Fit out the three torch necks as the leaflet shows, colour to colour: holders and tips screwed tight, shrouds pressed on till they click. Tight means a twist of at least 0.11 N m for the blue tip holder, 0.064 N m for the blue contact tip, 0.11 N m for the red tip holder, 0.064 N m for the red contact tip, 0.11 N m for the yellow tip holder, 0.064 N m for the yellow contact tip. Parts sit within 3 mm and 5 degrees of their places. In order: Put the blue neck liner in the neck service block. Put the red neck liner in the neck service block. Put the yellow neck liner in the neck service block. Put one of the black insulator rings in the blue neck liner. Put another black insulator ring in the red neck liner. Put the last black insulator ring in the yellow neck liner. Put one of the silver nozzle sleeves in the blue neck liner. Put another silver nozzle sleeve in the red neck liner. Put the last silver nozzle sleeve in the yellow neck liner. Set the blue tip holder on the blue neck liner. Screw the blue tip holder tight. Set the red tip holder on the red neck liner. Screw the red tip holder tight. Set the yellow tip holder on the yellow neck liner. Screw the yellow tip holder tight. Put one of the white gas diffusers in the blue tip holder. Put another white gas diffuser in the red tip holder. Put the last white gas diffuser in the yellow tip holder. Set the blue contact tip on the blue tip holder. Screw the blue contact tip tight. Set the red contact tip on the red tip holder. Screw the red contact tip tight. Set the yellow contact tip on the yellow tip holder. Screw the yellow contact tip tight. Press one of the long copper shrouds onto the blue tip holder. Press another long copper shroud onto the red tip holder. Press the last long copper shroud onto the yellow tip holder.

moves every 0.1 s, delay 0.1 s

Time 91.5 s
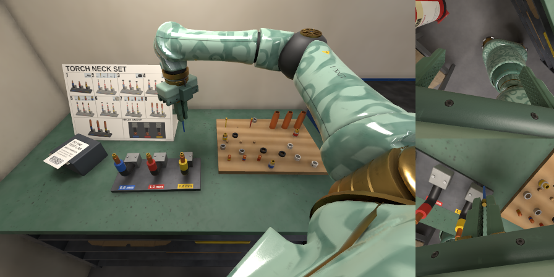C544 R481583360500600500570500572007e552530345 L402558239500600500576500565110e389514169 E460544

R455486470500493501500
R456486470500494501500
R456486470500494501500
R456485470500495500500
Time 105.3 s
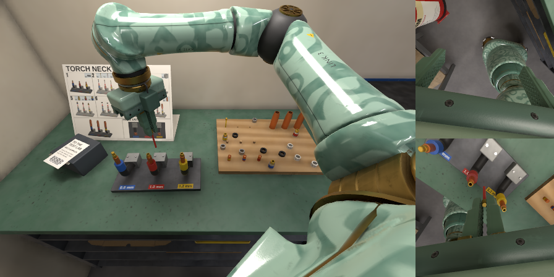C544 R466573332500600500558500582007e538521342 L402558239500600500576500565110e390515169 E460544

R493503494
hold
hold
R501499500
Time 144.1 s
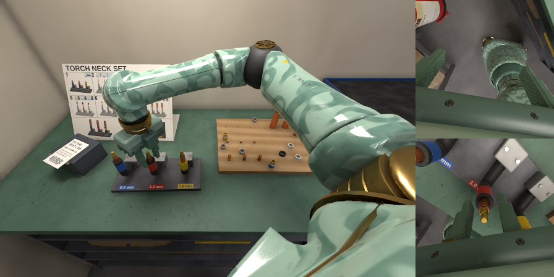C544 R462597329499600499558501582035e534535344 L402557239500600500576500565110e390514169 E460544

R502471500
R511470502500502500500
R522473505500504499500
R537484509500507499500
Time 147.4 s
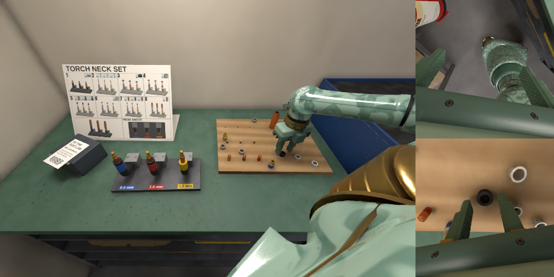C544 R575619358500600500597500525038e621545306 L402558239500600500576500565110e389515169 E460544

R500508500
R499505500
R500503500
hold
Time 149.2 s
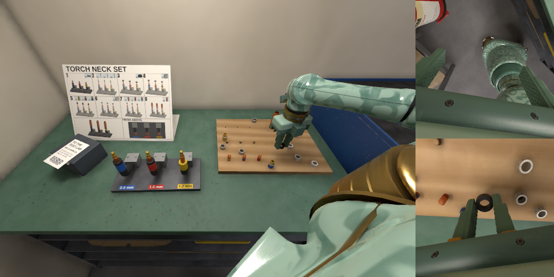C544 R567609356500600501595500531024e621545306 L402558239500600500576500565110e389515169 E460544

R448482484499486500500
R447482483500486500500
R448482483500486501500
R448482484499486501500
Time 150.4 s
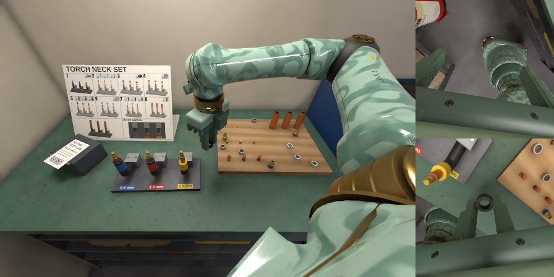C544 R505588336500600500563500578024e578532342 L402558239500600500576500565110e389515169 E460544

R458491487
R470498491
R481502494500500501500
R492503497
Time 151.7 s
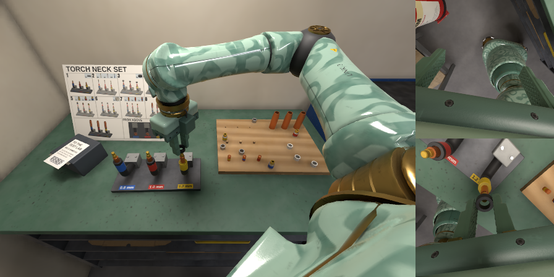C544 R486586330499600500558501582024e557529345 L402558239500600500576500565110e389515169 E460544

R501512499
R500509499
R500506500
hold
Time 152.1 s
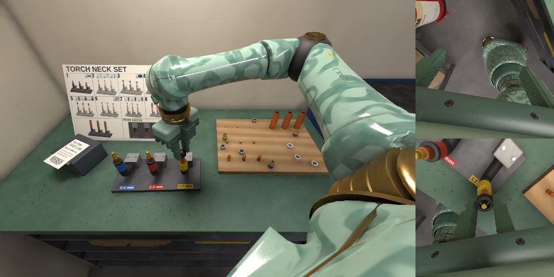C544 R486591330499600500558501582024e557532346 L402558239500600500576500565110e389515169 E460544

R501501500
hold
R500501499
hold
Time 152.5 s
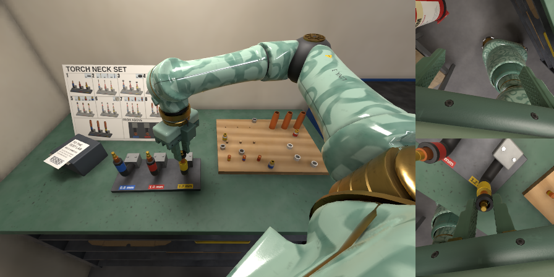C544 R486592330499600500558501582024e557533346 L402558239500600500576500565110e389515169 E460544

R500502499
hold
hold
hold
R500500499
R500499499
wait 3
R500500500
R500501500
hold
R501501499
R501502499
hold
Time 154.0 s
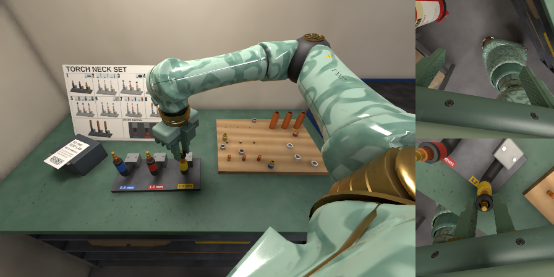C544 R486592330499600500558501582024e557533346 L402558239500600500576500565110e389515169 E460544

hold
hold
R501500499
R501499499
hold
hold
R500500500
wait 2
R500501499
hold
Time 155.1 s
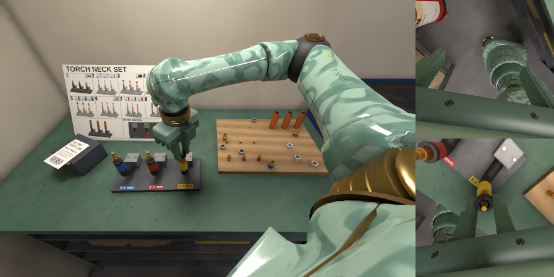C544 R486592330499600500558501582024e557533346 L402558239500600500576500565110e389515169 E460544

R501501500
hold
hold
hold
R500502499
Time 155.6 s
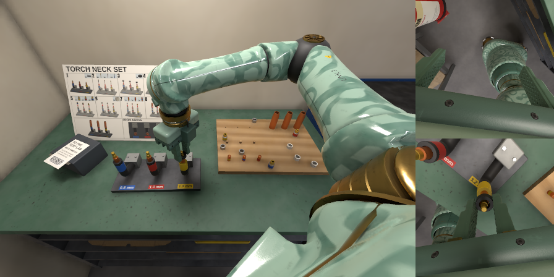C544 R486593330499600500558501582024e557533346 L402558239500600500576500565110e389515169 E460544

R500504499
R500508500
R500511500
R501511500
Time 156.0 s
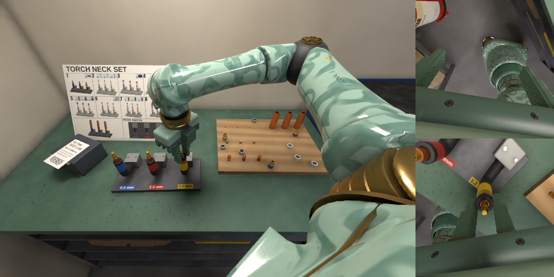C544 R486595330499600500558501582024e557534346 L402558239500600500576500565110e389515169 E460544

R501508500
R500505499
R500503499
R500502500
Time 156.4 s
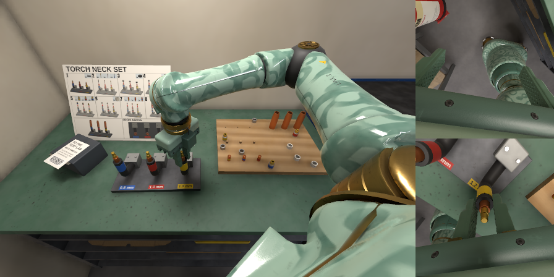C544 R486599330499600500558501582024e557536346 L402558239500600500576500565110e389515169 E460544

hold
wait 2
R501501500500500500511
hold
hold
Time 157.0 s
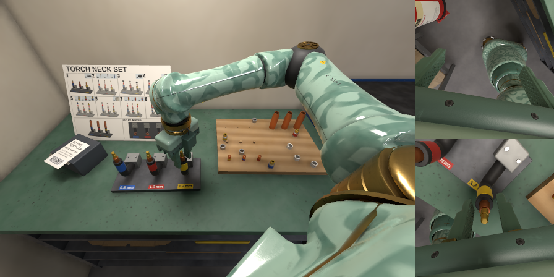C544 R486599330499600500558501582035e557536346 L402558239500600500576500565110e389515169 E460544

hold
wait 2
R500493500
R500486500
R500478500
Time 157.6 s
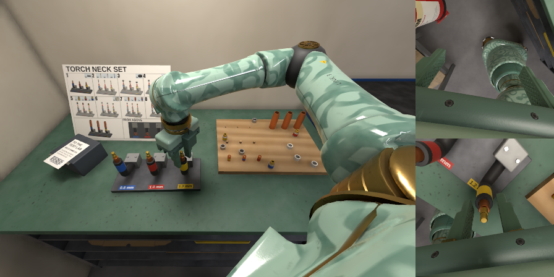C544 R486597330499600500558501582035e557536346 L402558239500600500576500565110e389515169 E460544

R501473500500502500500
R506471505500506500500
R512474513500511500497
R522490524500514499500
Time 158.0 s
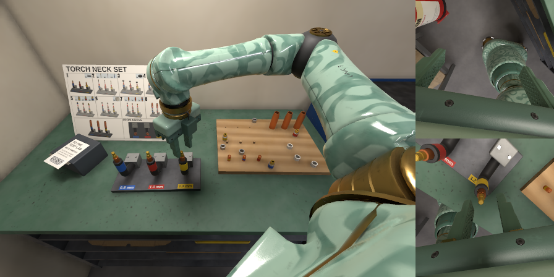C544 R487588331499600500561501579035e559530345 L402558239500600500576500565110e389515169 E460544

R529508532500516499500
R532523534500517499500
R530530532500517499500
R529534530500516499500
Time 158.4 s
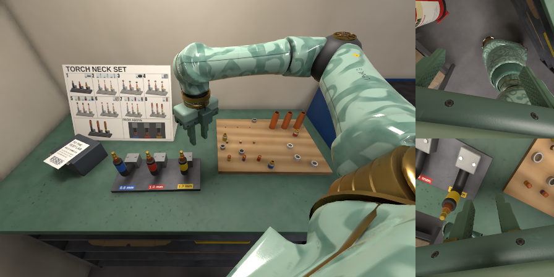C544 R499591344500600500579501562032e570531344 L402558239500600500576500565110e389515169 E460544

R528534530501516500500
R528534531501517500500
R528533530501516500500
R525530526501510500500
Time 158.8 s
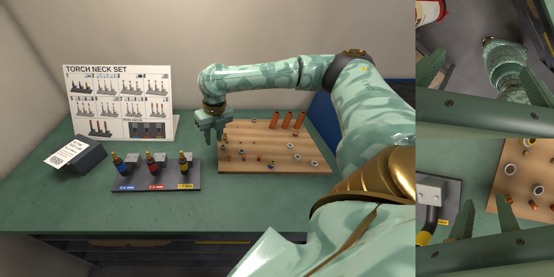C544 R510605358500600499591500541032e579539342 L402558239500600500576500565110e389515169 E460544

R521526522501505500500
R514520515
R508513509
R504506503500500500500
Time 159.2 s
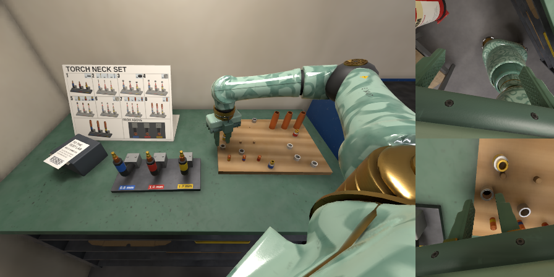C544 R518616366500600500594500534032e583543340 L402558239500600500576500565110e389515169 E460544

R502502501
hold
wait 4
R499499499
hold
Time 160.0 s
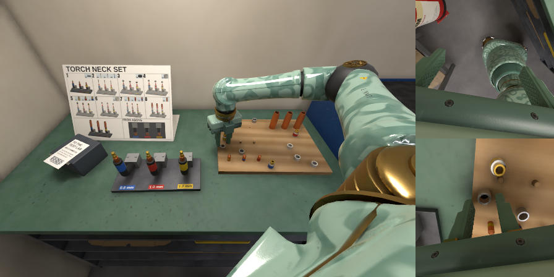C544 R518617367500600500594500534032e583543340 L402558239500600500576500565110e389515169 E460544

hold
hold
R500502500
R500505499
R501510499
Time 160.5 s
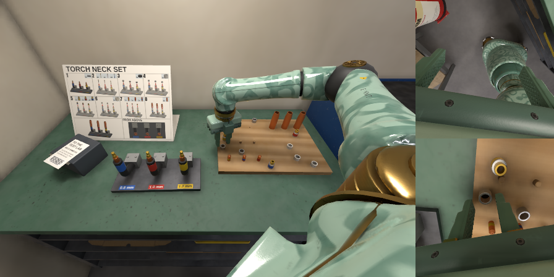C544 R518617366500600500594500534032e583544340 L402558239500600500576500565110e389515169 E460544

R501512499
R501511500
R500507500
R500503500
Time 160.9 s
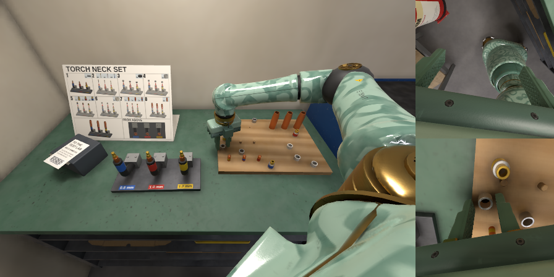C544 R518621366500600500594500534032e582545340 L402558239500600500576500565110e389515169 E460544

hold
hold
R501499499500500500468
hold
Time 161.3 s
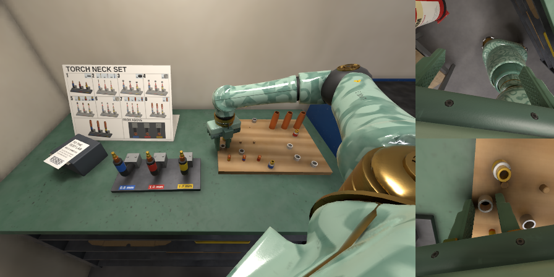C544 R518622366500600500594500534032e582545340 L402558239500600500576500565110e389515169 E460544

R500500500
R500500500
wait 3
R500494500
R500486500
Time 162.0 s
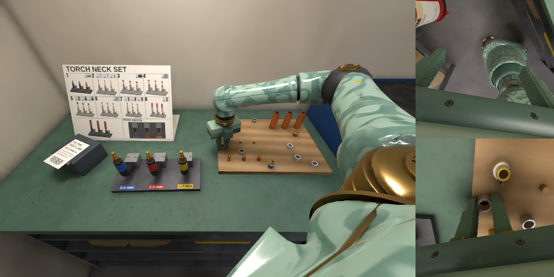C544 R518622366500600500594500534020e582545340 L402558239500600500576500565110e389515169 E460544

R498475499
R493467496500499500500
R478467489500495500500
R464470483500491500500
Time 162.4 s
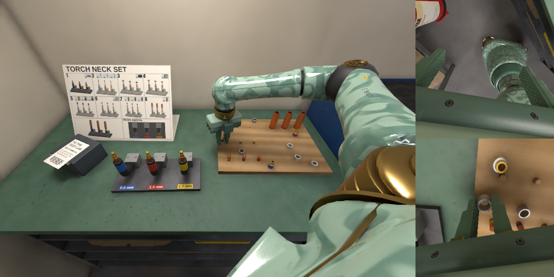C544 R517613366500600500594500535020e583543340 L402558239500600500576500565110e389515169 E460544

R456475480500488500500e466487512
R454477479500488500500
R453478478499488500500
R453477478499488501500
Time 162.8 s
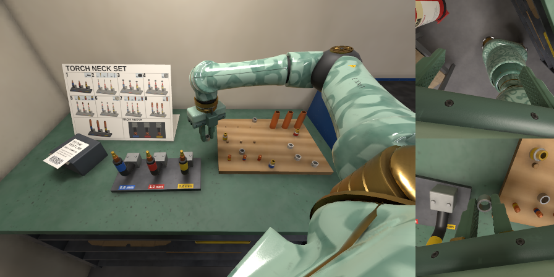C544 R501601358500600500588500548020e572537344 L402557239500600500576500565110e390514169 E460544

R454478479500488501500
R454478478500488501500
R453478478500487501500
R453479479500488501500
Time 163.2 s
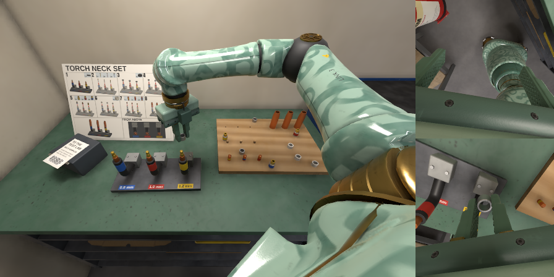C544 R484593349500600500579500561020e554532346 L402557239500600500576500565110e390514169 E460544

R452480478500488501500
R452483478500488501500
R451488477500488501500
R452493477500490501500
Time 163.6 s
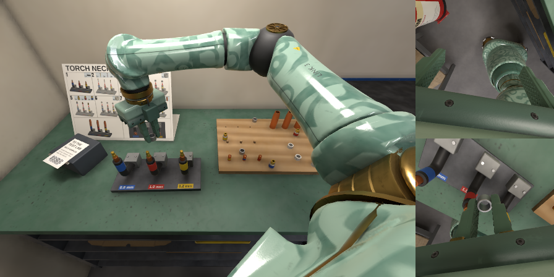C544 R464585340499600499567501574020e534528343 L402557239500600500576500565110e390514169 E460544

R456496479500494501500
R462498482
R473501488
R483504493
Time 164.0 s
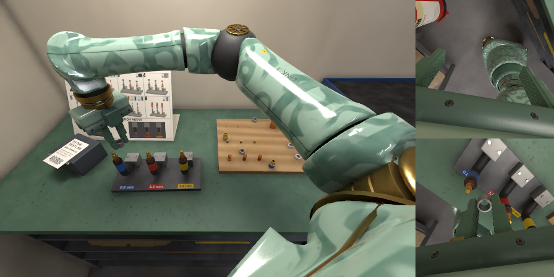C544 R443582330499600499557502582020e516527336 L402557239500600500576500565110e390514169 E460544

R493504497
hold
hold
hold
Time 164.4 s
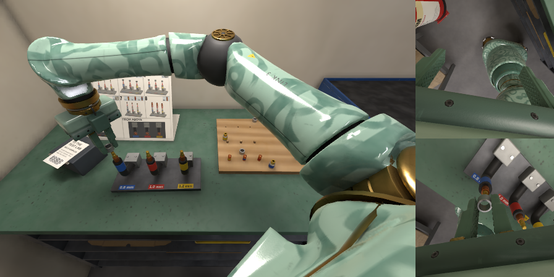C544 R438583328499600499557502582020e512528333 L402557239500600500576500565110e390514169 E460544

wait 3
R501499500
hold
hold
R501500500
hold
hold
R501501500
R501503500
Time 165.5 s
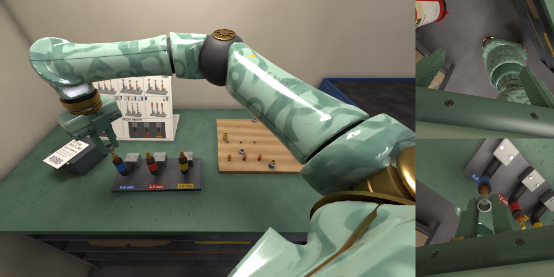C544 R439584328499600499558502582020e512528333 L402557239500600500576500565110e390514169 E460544

R501507500
R500510499
R500512499
R501512499
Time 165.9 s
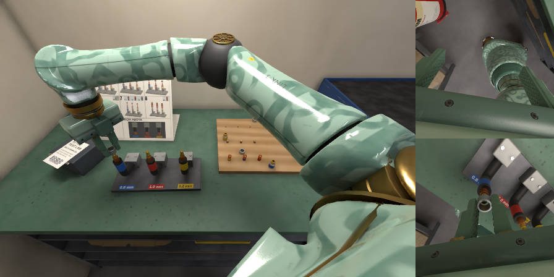C544 R439586328499600499558502582020e512530334 L402557239500600500576500565110e390514169 E460544

R501509500
R501505500
R500502500
R500501500
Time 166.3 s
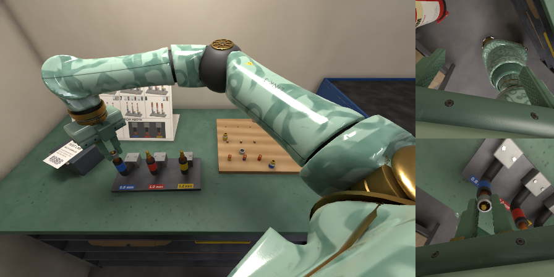C544 R439590328499600499558502582020e512532334 L402557239500600500576500565110e390514169 E460544

hold
R501501500
hold
R501502500
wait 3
R501500499
R500499499
hold
hold
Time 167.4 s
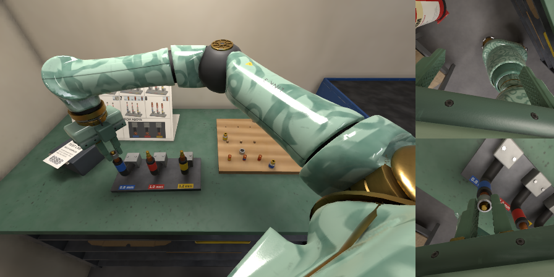C544 R439591328499600499558502582020e512532334 L402557239500600500576500565110e390514169 E460544

R501500500
hold
hold
R500500500
R500501500
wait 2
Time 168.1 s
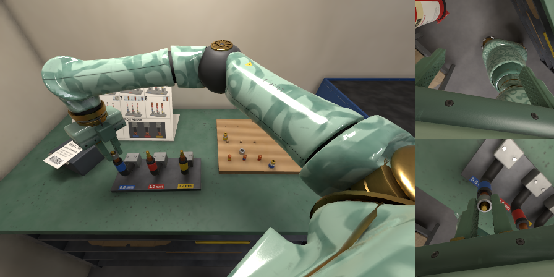C544 R439591328499600499558502582020e512533334 L402557239500600500576500565110e390514169 E460544

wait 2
R501502500
R501505500
R500507500
R500507500
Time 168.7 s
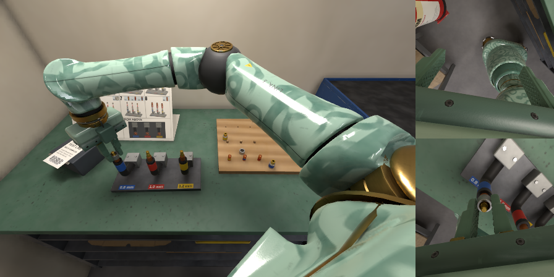C544 R439592328499600499558502582020e512533334 L402557239500600500576500565110e390514169 E460544

R500506500
R501504500
hold
hold
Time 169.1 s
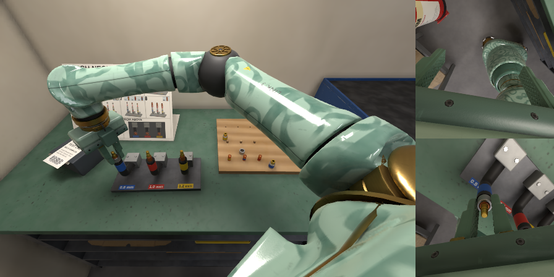C544 R438595328499600499558502582020e512535334 L402557239500600500576500565110e390514169 E460544

hold
R501501500500500500511
hold
hold
R500499499
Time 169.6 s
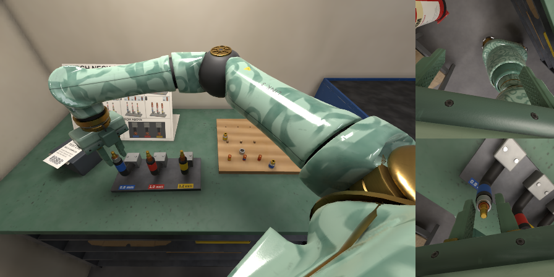C544 R439595328498600499558502582031e512535334 L402557239500600500576500565110e390514169 E460544

hold
hold
hold
R500493500
R501485500
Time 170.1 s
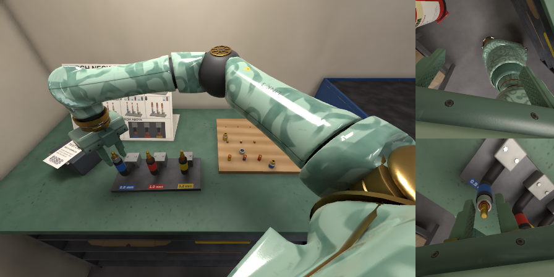C544 R439595328499600499558502582031e512535334 L402557239500600500576500565110e390514169 E460544

R502474500
R506469501
R523476506500502500500
R541487512500505499500
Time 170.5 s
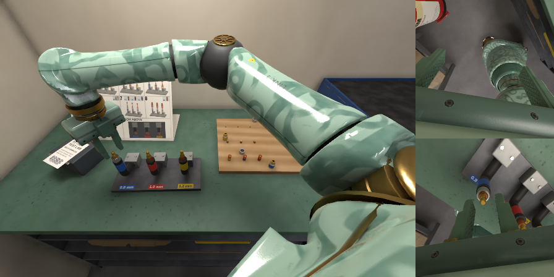C544 R440586328498600499558502582031e513530334 L402557239500600500576500565110e390514169 E460544

R552496517500507499500
R556501518500508499503
R556506517500508499500
R555509516500508499500
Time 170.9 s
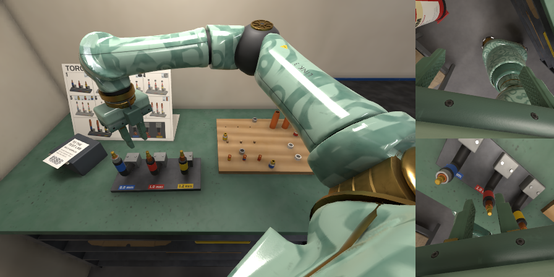C544 R456583334498600500563501577031e532526342 L402557239500600500576500565110e390514169 E460544

R554515516500508499500
R554520516499508499500
R553523516499508499500
R552524515500508499500
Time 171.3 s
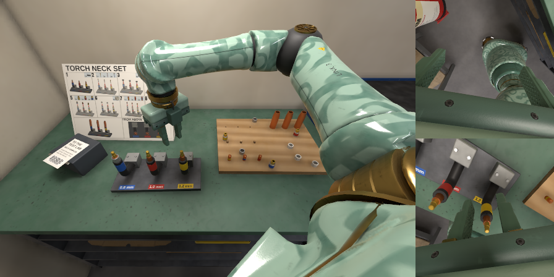C544 R481589342499600500573501569034e554529345 L402557239500600500576500565110e390514169 E460544

R552524515500508499500
R552523515500508499500
R551523515500508499500
R551523515500508499500
